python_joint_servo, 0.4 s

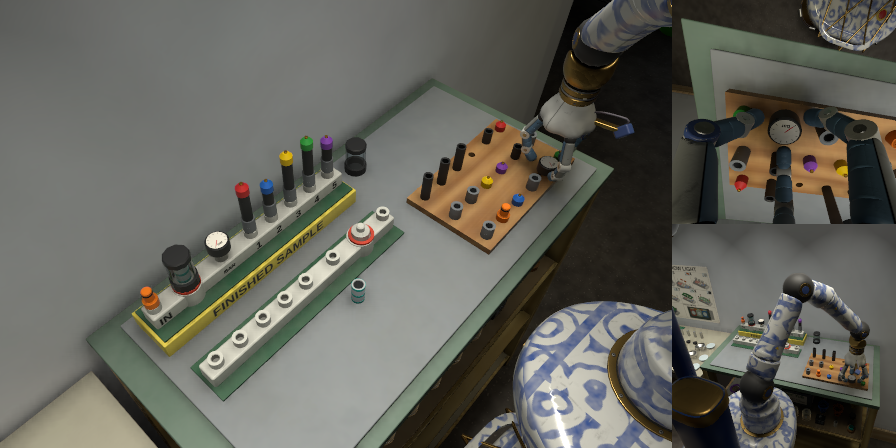R joints 16 32 -25 109 19 43 -128, 418 -260 53, 1 -1 -100, 24 97 0, 49, tips 0 -32 146, 28 16 146, -28 16 146. Torso joints 525. Base. Camera 123 524 770, 48 -42 -77, -66 -75 -1
arm.servo_j([0.283, 0.551, -0.435, 1.901, 0.333, 0.748, -2.229])
arm.gripper.move(0.049)
arm.move_thumb(0.000, -0.032, 0.146)
arm.move_index(0.028, 0.016, 0.146)
arm.move_middle(-0.028, 0.016, 0.146)
torso.move(0.525)
base.move(0.000, 0.000, 0.000)

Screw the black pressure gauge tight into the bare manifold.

arm.servo_j([0.287, 0.561, -0.429, 1.906, 0.338, 0.734, -2.234])
arm.gripper.move(0.043)
arm.move_thumb(0.000, -0.027, 0.146)
arm.move_index(0.024, 0.014, 0.146)
arm.move_middle(-0.024, 0.014, 0.146)
